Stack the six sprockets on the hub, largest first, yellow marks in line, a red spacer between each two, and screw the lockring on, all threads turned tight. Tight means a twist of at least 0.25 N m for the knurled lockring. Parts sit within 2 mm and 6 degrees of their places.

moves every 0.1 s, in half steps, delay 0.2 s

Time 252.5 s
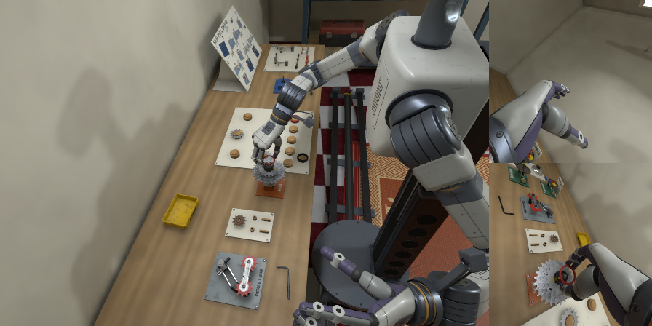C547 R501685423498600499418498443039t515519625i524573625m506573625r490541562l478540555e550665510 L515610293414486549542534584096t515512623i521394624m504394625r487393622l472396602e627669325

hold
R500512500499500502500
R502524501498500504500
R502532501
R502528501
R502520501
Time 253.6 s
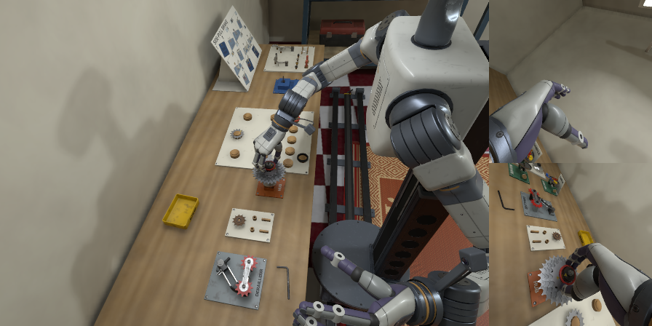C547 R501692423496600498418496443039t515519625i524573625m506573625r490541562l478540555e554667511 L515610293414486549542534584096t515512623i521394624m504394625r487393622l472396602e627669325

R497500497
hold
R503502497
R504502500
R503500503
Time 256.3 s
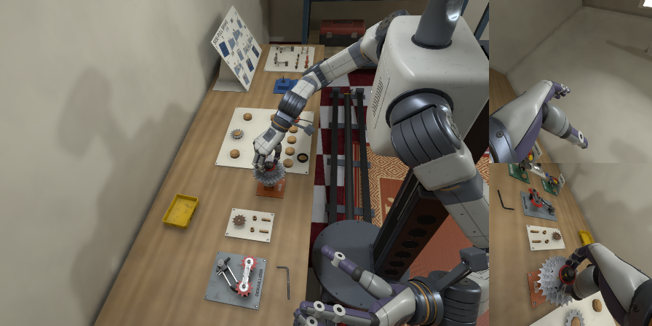C547 R501692423496600498418496443039t516519625i524573625m506573625r490541562l478540555e554667512 L515610293414486549542534584096t515512623i521394624m504394625r487393622l472396602e627669325

Rt500497500i500503500m500503500
Rt500494500i500505500m500505500
Rt500491500i500508500m500508500r500500502l500500502
Ri500508500m500508500
Rt500493500i500506500m500506500r500499503
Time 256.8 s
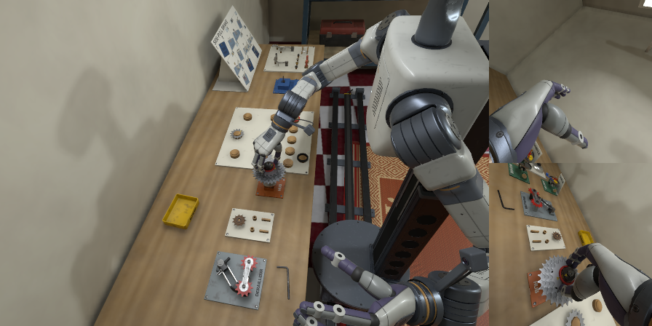C547 R501692423496600498418496443045t516517625i524577625m506577625r490541562l478540556e554667512 L515610293414486549542534584096t515512623i521394624m504394625r487393622l472396602e627669325

Ri500501500m500504500r500500502l500500501
Ri500498500m501500500r500500502
Rt500504500i500499500m500498500r500500501l501499501
Rt500505500i500499500r500500498l501499500
Rr500500497l501500499
Rt500504500m500499500l500500498
R500490500500498500500m500499500r500500498
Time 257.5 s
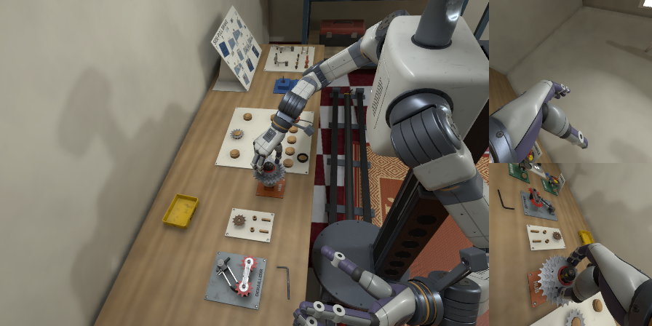C547 R501693423496600499418496443054t515513625i524583626m506582625r490541564l479539558e554667512 L515610293414486549542534584096t515512623i521394624m504394625r487393622l472396602e627669325

R498466499500492500500
R497442507500482500500
R496430518500472500500t500498500m500501500r500500502l501500501
R494448537500466500500t499494500i500502500m500503500l500500502
R492484556501462498500t499493500i500503500m500504500r500500502
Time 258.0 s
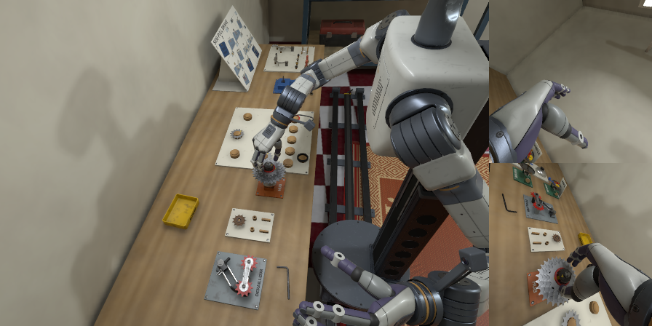C547 R501685424497600499423497436051t516516625i524582626m506581625r490540562l478539556e551662514 L515610293414486549542534584096t515512623i521394624m504394625r487393622l472396602e627669325

R490522576501462498500t500493500i500504500m500505500r500500502l500500502
R490546590501462498500i500503500
R489560598501460498500t500495500i500504500m500504500
R486564599501460498500t500497500
R488572585500460500500t500496500i500504500m500503500
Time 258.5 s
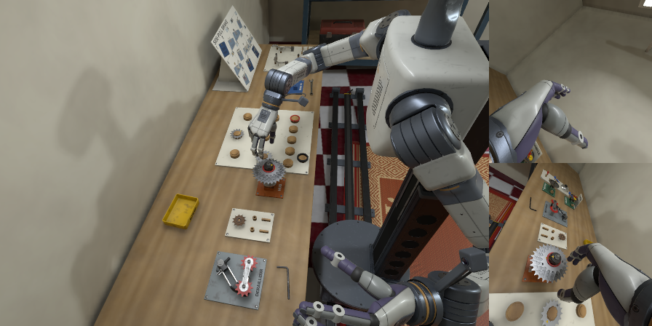C547 R499685438498600499445498417064t515507625i524586626m506587625r490540565l478539559e556655527 L515610293414486549542534584096t515512623i521394624m504394625r487393622l472396602e627669325

R492582562500462500500
R497582536501466498500i500502500m500502500
R498566514503474499500t500499500
R499542502502484501500
R501520498m500501500
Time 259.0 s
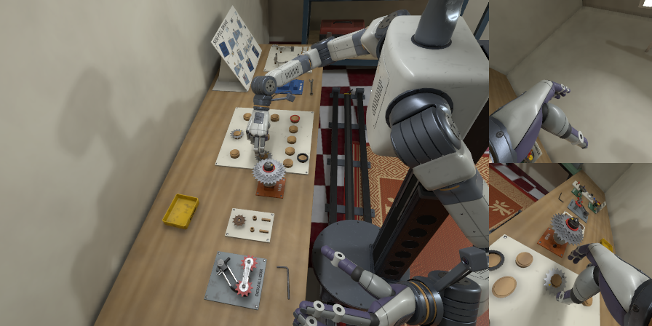C547 R497705457500600498477498403073t515503625i524591626m506591625r490540566l479539559e563655531 L515610293414486549542534584096t515512623i521394624m504394625r487393622l472396602e627669325

hold
hold
hold
hold
hold
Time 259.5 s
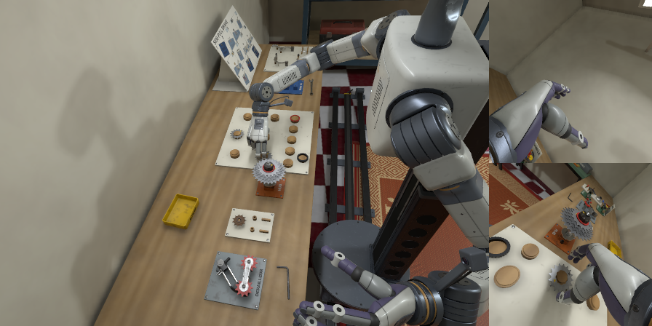C547 R497709457500600499481499402075t515502625i524591626m506592625r490540566l479539559e563656531 L515610293414486549542534584096t515512623i521394624m504394625r487393622l472396602e627669325

hold
R499514502
R498530504
R499538502
R500532500
R500520500
R500508500
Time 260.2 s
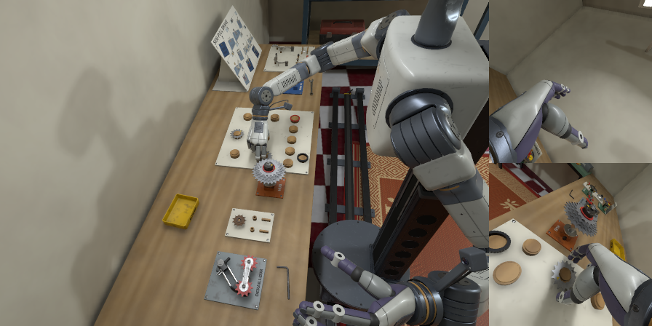C547 R497715457500600499481499402075t515502625i524591626m506592625r490540566l479539559e564658529 L515610293414486549542534584096t515512623i521394624m504394625r487393622l472396602e627669325

R500502500
hold
Rt500503500i500496500m500495500
hold
Rt500503500i500496500m500495500
Rt500503500i500496500m500495500
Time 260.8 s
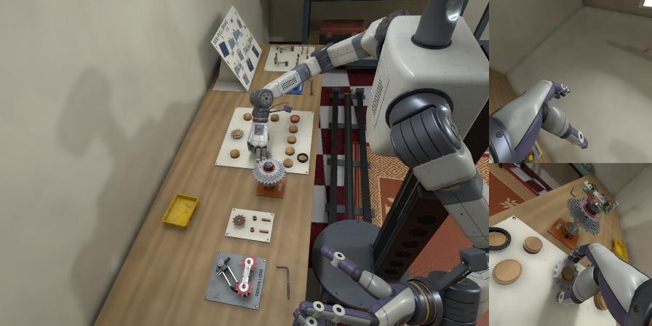C547 R497716457500600499481499402071t515503625i524589626m506589625r490540566l479539559e564658529 L515610293414486549542534584096t515512623i521394624m504394625r487393622l472396602e627669325

Rt500503500i500496500m500495500
Rt500503500i500501500m500501500
Rt500499500i500501500m500499500
Rt500503500i500498500m500497500r500500499l500500499
Rr500500497l500500498
Rl501500497
Rr500500497
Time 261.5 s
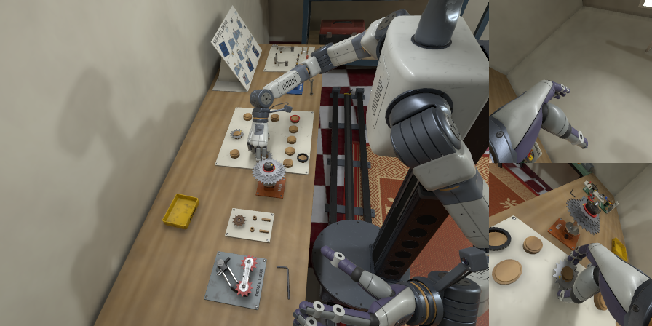C547 R497716457499600499481499402065t515507625i524587626m506586626r490540565l478539559e564658529 L515610293414486549542534584096t515512623i521394624m504394625r487393622l472396602e627669325

Rr500501498l500501498
hold
hold
R500492500
R498484499500502500500r500500499
R498472499500512500500
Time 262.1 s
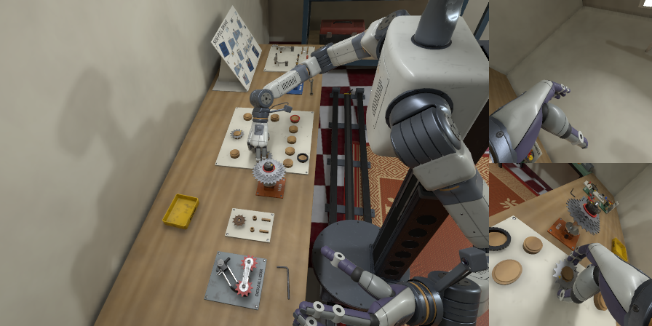C547 R497716457500600499481499402064t515507625i524586626m506586626r490541561l478540555e564658529 L515610293414486549542534584096t515512623i521394624m504394625r487393622l472396602e627669325

R499464497498522499500t500503500i499497500
R501456494497530501500t500504500
R502454490499534502500
R503454484499536502500
R503456479499536502500
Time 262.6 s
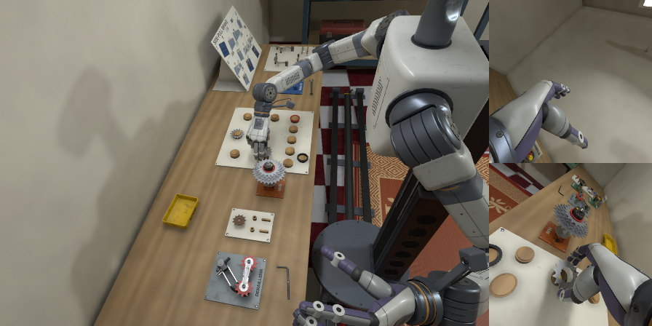C547 R497707456499600498463498407063t515507625i523586626m506585626r490541561l478540555e566656532 L515610293414486549542534584096t515512623i521394624m504394625r487393622l472396602e627669325

R503458475499538502500
R503456473500538500500
R506456472500536500500
R505456474499536502500
R505458474499538502500e485510484
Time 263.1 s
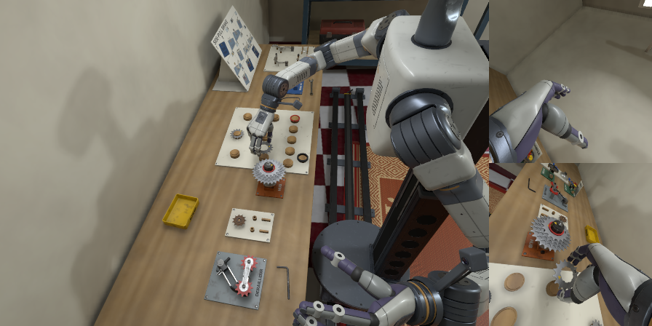C547 R498696450497600499436497424063t515507625i523586626m506585626r490541561l478540555e567657532 L515610293414486549542534584096t515512623i521394624m504394625r487393622l472396602e627669325

R503458473497538501500
R501464478498532499500
R501470483500524500500
R502482490500514500500
hold
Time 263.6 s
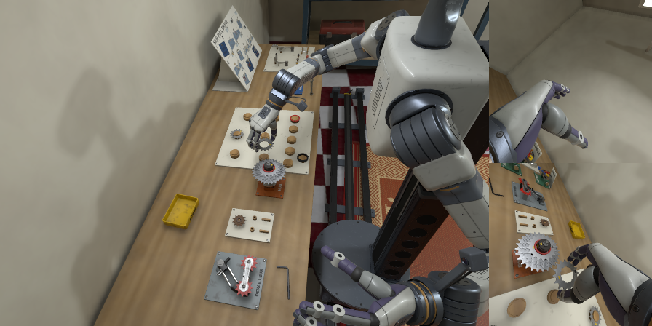C547 R498686445496600499416496445063t515507625i523586626m506585626r490541561l478540555e563659527 L515610293414486549542534584096t515512623i521394624m504394625r487393622l472396602e627669325

hold
hold
hold
R501502483
R503502464503500499500
R507500446503498499500
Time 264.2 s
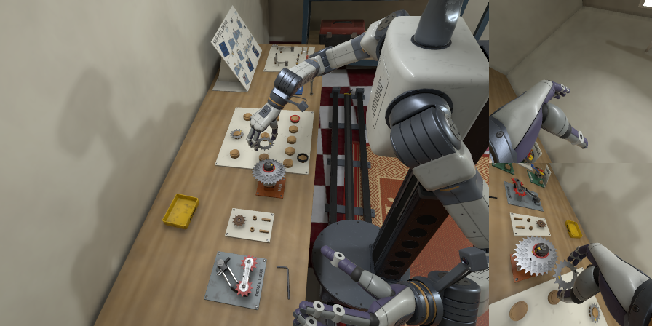C547 R498685443496600499415496447063t515507625i523586626m506585626r490541561l478540555e562660526 L515610293414486549542534584096t515512623i521394624m504394625r487393622l472396602e627669325

R507500435504498500500
R507500431
R508502433503498499500
R506506448
R506512463
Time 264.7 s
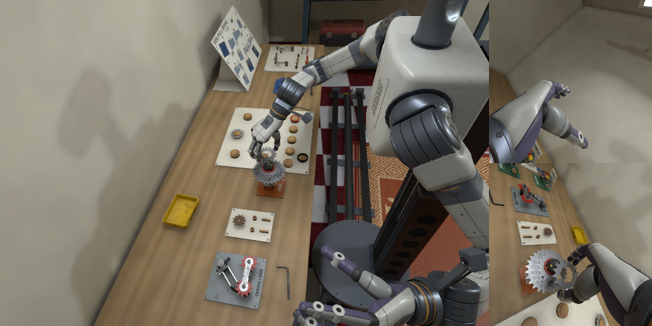C547 R500686428497600501416498446063t515507625i523586626m506585626r490541561l478540555e553665513 L515610293414486549542534584096t515512623i521394624m504394625r487393622l472396602e627669325

R504518482
R502522495
R500518500i501498500
R502510501
R502504501
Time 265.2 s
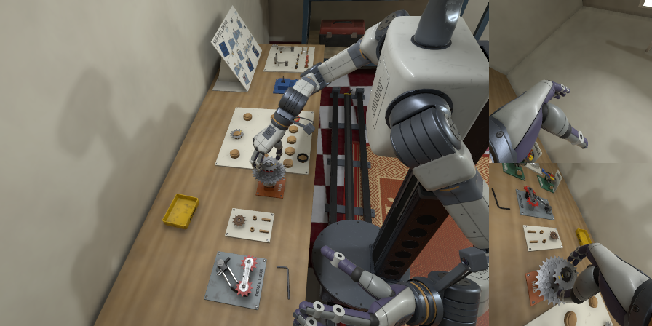C547 R501690423497600501416498446063t515507625i524586626m506585626r490541561l478540555e552667509 L515610293414486549542534584096t515512623i521394624m504394625r487393622l472396602e627669325

R499502502502500501500
R497502501
R496500500
R498500499
R501500498
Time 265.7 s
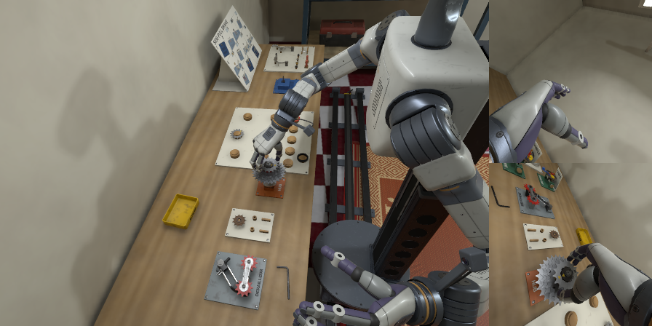C547 R501691423497600502416498446063t515507625i525586626m506585626r490541561l478540555e553667509 L515610293414486549542534584096t515512623i521394624m504394625r487393622l472396602e627669325

R503502499
hold
hold
R501500503
R499502502
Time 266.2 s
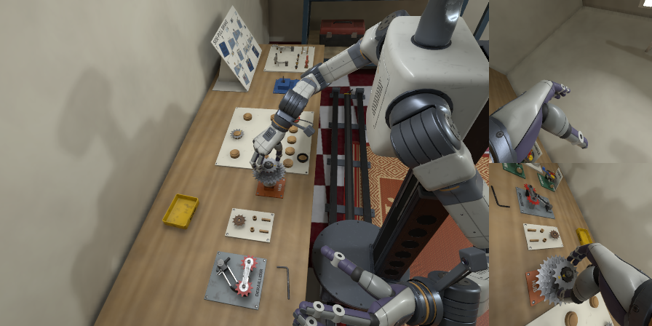C547 R501691423497600502416498446063t515507625i525585626m506585626r490541561l478540555e553668509 L515610293414486549542534584096t515512623i521394624m504394625r487393622l472396602e627669325

R500502500
hold
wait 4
R500502500
R500504500
R500506500
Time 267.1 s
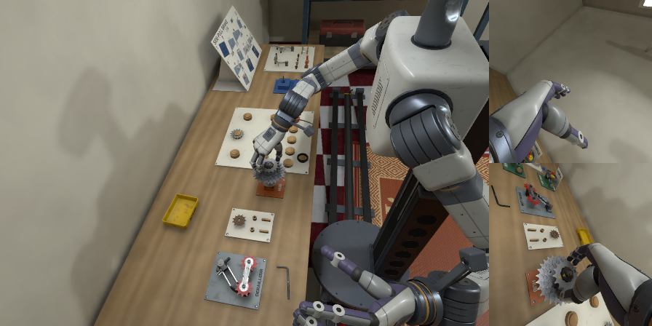C547 R501691423497600502416498446063t515507625i525586626m506585626r490541561l478540555e553668509 L515610293414486549542534584096t515512623i521394624m504394625r487393622l472396602e627669325

R500506500
R500506500
R500508500
hold
Rt501503500i499499500
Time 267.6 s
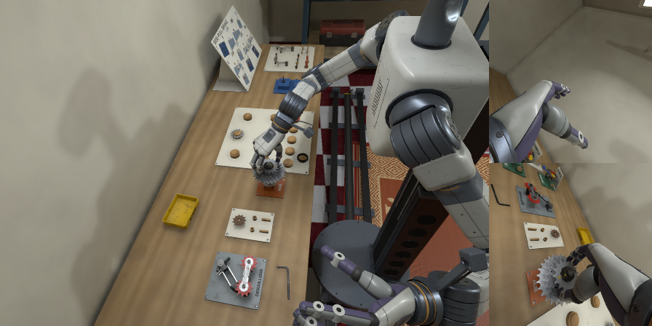C547 R501693423497600502416498446063t515507625i525586626m506585626r490541561l478540555e554668509 L515610293414486549542534584096t515512623i521394624m504394625r487393622l472396602e627669325

Rt500501500m500499500
Rt500499500i500501500m500501500
Rt500497500i501503500m500504500
Rt500495500i501506500m500506500
Rt500494500i500506500m500507500r500500502l500500502
Rt500497500r500499503l500499503
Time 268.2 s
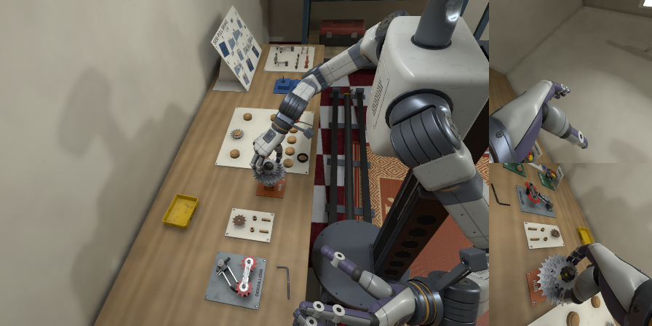C547 R501693423497600502416498446068t515505625i525588626m506587626r490541561l478540555e554668509 L515610293414486549542534584096t515512623i521394624m504394625r487393622l472396602e627669325

Ri499501500l501499503
Rr500500502l501499502
Rr500500502
Rr500500502l500500501
hold
hold
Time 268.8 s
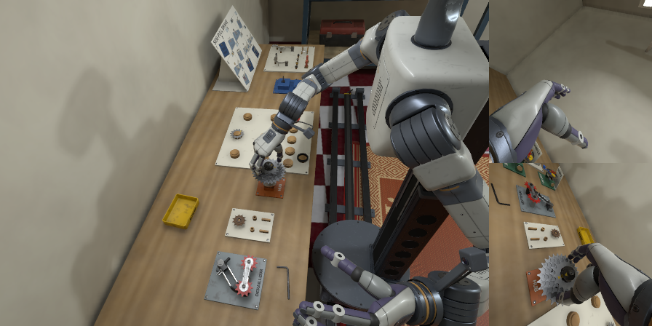C547 R501693423497600502416498446077t515501625i524593626m506593626r491540565l479539559e554668509 L515610293414486549542534584096t515512623i521394624m504394625r487393622l472396602e627669325

R500476500t500503500i500499500m500499499
R503452503t500504500i500498500m500498499r499500498l500500498
R508440526t500502500i500499500m500499500r499500500l501500500
R518448552498498499500t500504500i500497500m500497500r500500499l500500499e508468550
R528474583t500502500i500499500m500498500r500500501l500500501
R536502600498498499500t500504500i500498500m500497500r500500499l500500499
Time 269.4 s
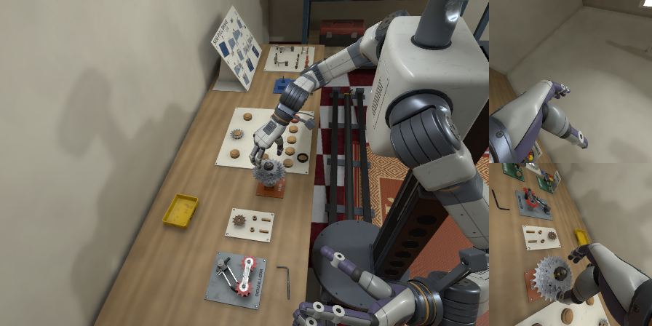C547 R503683428497600502416498445072t515504625i524591626m506591625r490540565l479539559e553664514 L515610293414486549542534584096t515512623i521394624m504394625r487393622l472396602e627669325

R541522608t500501500i500499500m500499500r500500501l500500501
R540524606499498497500t500504500i500498500m500498500r500500499l500500499
R538524605t500501500i500499500r500500501l500500501
R537524607500498500500t500504500i500498500m500497500r500500499l501500499
R539524608500498500500t500501500i500499500m500499500r500500501l501500501
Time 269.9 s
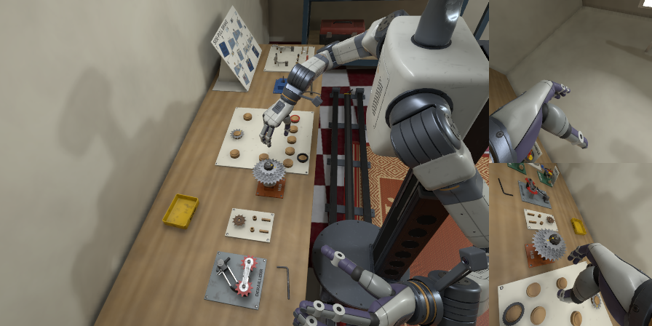C547 R512686454498600501417498444065t515508625i524588625m506588625r490540565l478539559e575656537 L515610293414486549542534584096t515512623i521394624m504394625r487393622l472396602e627669325

R539522608t500504500i500498500m500498500r500500499l501500499
R539522608498498499500t500501500i500499500r500500501l500500501
R537524607t500504500i500498500m500498500r500500499l500500499
R537524607498498499500t500501500i500499500m500499500r500500501l500500501
R537524607t500504500i500498500m500498500r500500499l500500499
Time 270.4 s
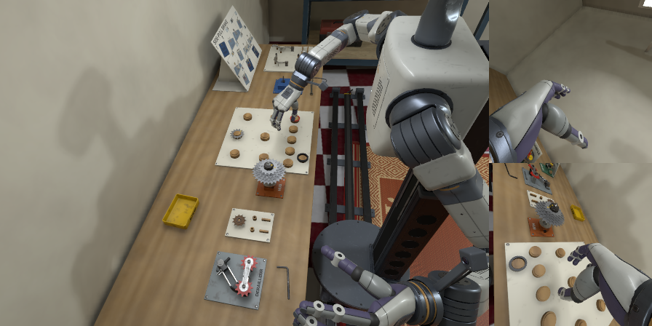C547 R521692478497600500418498443060t515511625i524586625m506585625r490540565l479539559e597638550 L515610293414486549542534584096t515512623i521394624m504394625r487393622l472396602e627669325

R539524608500498500500t500501500i500499500m500499500r500500501l500500501
R539526603500498500500t500503500i500498500m500498500r500500499l500500499
R533540592t500500499i500499500m500499500r500500501l500500501
R525554575498498499500t500503500i500498500m500498500r500500499l501500499
R516560547t500499500i500496500m500497500r500500501l501500501
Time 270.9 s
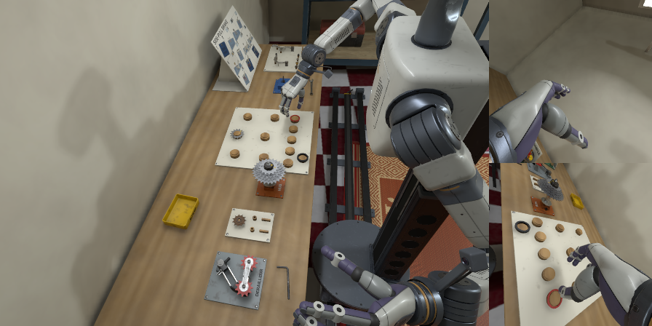C547 R532699507498600499419498442053t515515624i524584625m506583625r490540565l478539559e615611554 L515610293414486549542534584096t515512623i521394624m504394625r487393622l472396602e627669325

R508552521t500503500i500498500m500498500l501500500
R503532503t500498500i500498500m500498500l500500501
hold
hold
Ri500499500
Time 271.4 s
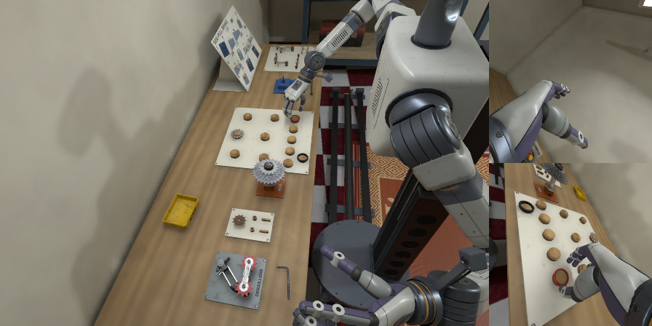C547 R534709513498600498419497441050t515515624i524581625m506580625r490540566l479539560e614613554 L515610293414486549542534584096t515512623i521394624m504394625r487393622l472396602e627669325

hold
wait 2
R500514500
R500530500
R502538501
R500532500
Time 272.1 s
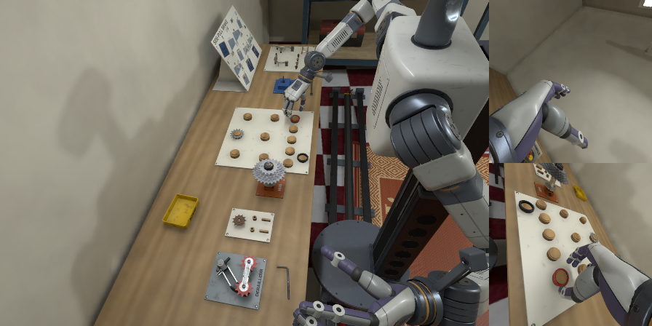C547 R534711513498600498419498441051t515514624i524580626m506580625r490540566l479539560e614615554 L515610293414486549542534584096t515512623i521394624m504394625r487393622l472396602e627669325

R502520501
R500510500
hold
hold
R500500500
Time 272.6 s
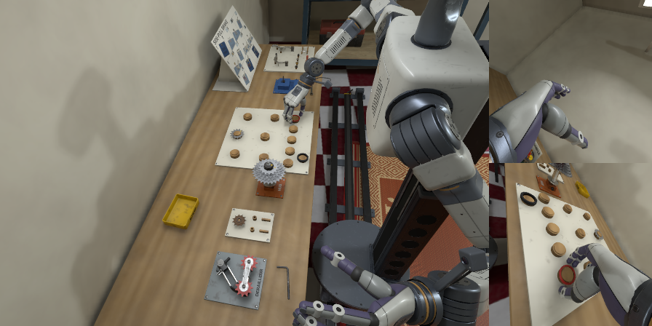C547 R534717513498600498419497441051t515514624i524580626m506580625r490540566l479539560e613619554 L515610293414486549542534584096t515512623i521394624m504394625r487393622l472396602e627669325

Rt500505500i500495500m500495500
hold
Rt500505500i500495500m500495500
Rt500504500i500495500m500495500
Rt500504500i500495500m500495500
Rt500499500i500499500m501500500
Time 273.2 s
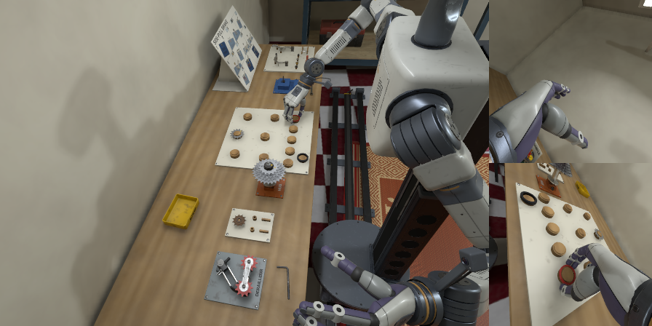C547 R534717513498600498419497441040t515518625i524573626m506573625r490540566l479539560e613619554 L515610293414486549542534584096t515512623i521394624m504394625r487393622l472396602e627669325

Rt500504499i500499499m500500499r500500499l500500499
Rr500501498l500500498
Rt500505500i500498500m500498500r500500497l500500497
Ri500497500r500501498
Rr500501498l501501498
hold
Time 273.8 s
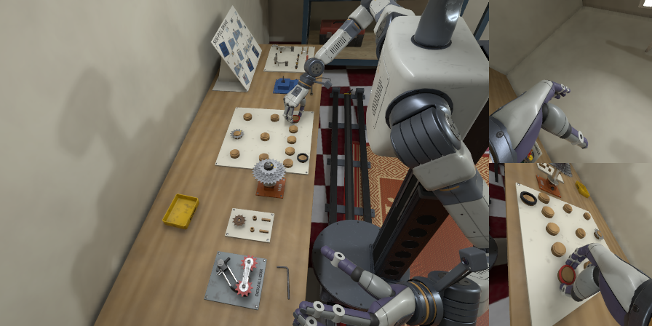C547 R534717513498600498419498441039t515519625i524573626m506573625r490540563l478539557e613619554 L515610293414486549542534584096t515512623i521394624m504394625r487393622l472396602e627669325

hold
R500492500
R500482500
R500462500
R500446500
R500428500
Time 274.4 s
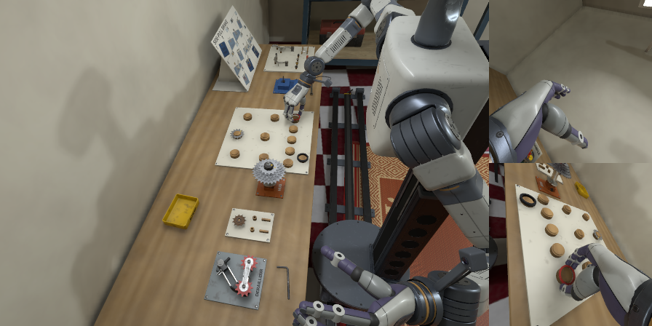C547 R534713513498600498419497441039t515519625i524573626m506573625r490541562l479540556e614616554 L515610293414486549542534584096t515512623i521394624m504394625r487393622l472396602e627669325

R499416497
R496410489
R492412479
R484424458
R477440439
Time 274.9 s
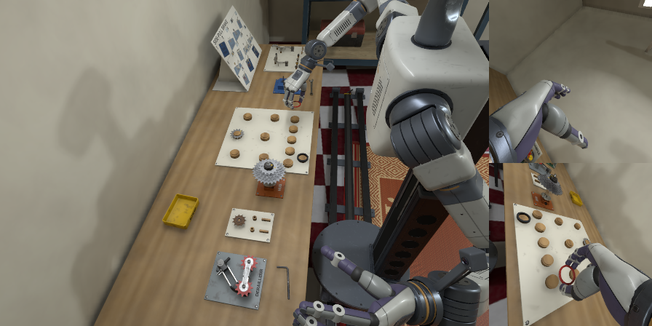C547 R533693511498600499419497441039t515519625i524573626m506573625r490541562l479540556e618603553 L515610293414486549542534584096t515512623i521394624m504394625r487393622l472396602e627669325

R470458421t501504499
R468474411
R466488406500502500500
R466494406e433612494
R464498405e421608486
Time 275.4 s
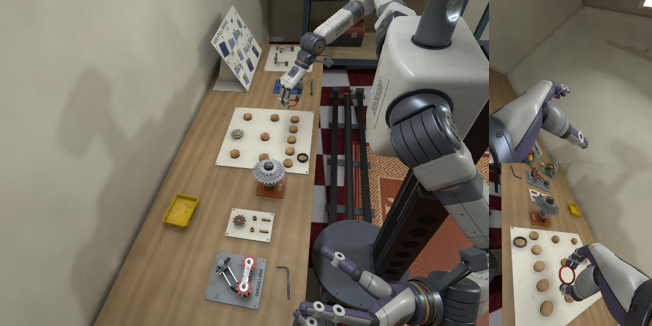C547 R527683494498600499419498441039t515519624i524573626m506573625r490541562l479540556e614611554 L515610293414486549542534584096t515512623i521394624m504394625r487393622l472396602e627669325

R465498403
R464498405
R466498406
R467498404
R467498404
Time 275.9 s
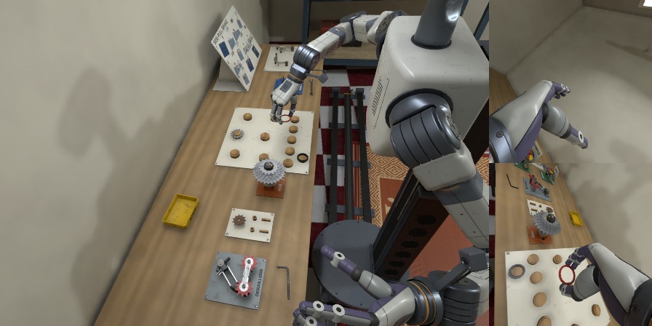C547 R518682470498600499419498442039t515519624i524573626m506573625r490541562l479540556e594638550 L515610293414486549542534584096t515512623i521394624m504394625r487393622l472396602e627668325

R465498403500502500500
R465498403
R467500404
R466500406
R468504406500500500500
